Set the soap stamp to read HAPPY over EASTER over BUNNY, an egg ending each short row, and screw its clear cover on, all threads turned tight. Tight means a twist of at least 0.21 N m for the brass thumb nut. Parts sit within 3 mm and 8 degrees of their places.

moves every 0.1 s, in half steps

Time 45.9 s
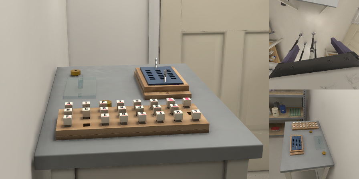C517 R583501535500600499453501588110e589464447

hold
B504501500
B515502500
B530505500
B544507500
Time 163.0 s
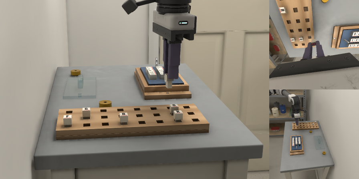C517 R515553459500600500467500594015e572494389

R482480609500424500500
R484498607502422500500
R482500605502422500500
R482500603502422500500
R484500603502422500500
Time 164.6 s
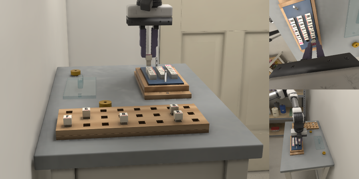C517 R505558515500600500401500488015e533486430

R500512500
R500524502
R500526502
R500522500
R500522500
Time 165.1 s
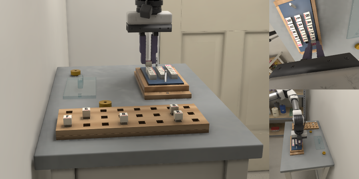C517 R505563516500600500401500488015e532488431

R500524500
R500518500
hold
hold
R500504500500500500510
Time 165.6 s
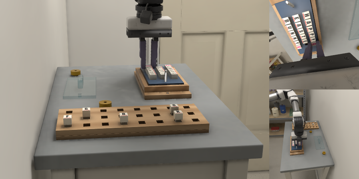C517 R505566516500600500401500488015e531489431

R500504500500500500509
hold
hold
R500484500
R500456498
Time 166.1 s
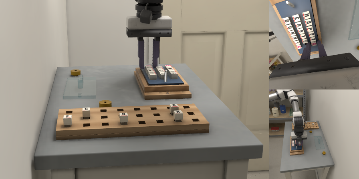C517 R505564516500600500401500488024e531489431

R495446472500510500500
R489464426500530500500
R484486387500548500500
R483498373500558500500
R481500373500566500500
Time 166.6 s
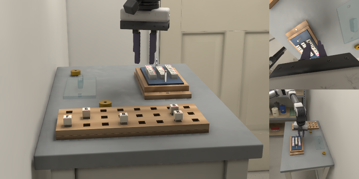C517 R502558493500600500403500522024e542487415

R481500377498570500500
R483500379498572500500
R482500381498572500500
R482500381498572500500
R482500381498572500500
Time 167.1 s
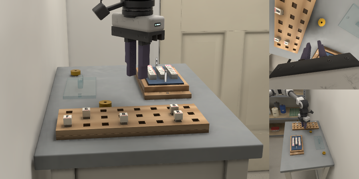C517 R497558462500600500434500576024e558491398

R483502379500570500500
R483502375500568500500
R484504381498560500500
R486510397498548500500
R489518426498534500500
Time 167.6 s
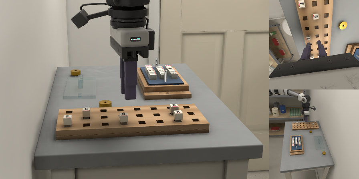C517 R493559434500600500480500598024e571495389

R494528458498522500500
R497526484498512500500
hold
R500502500
R500500500
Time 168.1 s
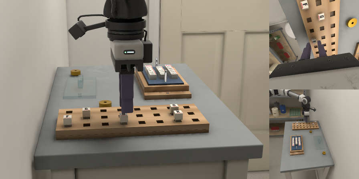C517 R493563430500600500487500599024e572498388

hold
R498504502
R498512502
R500518502
R500516500
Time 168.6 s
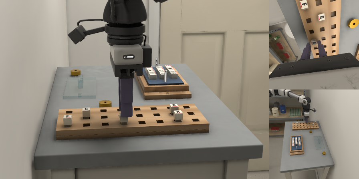C517 R492565430500600500487501599024e572499388

R500510500502500500476
R500504500
R500502500500500500500
hold
hold
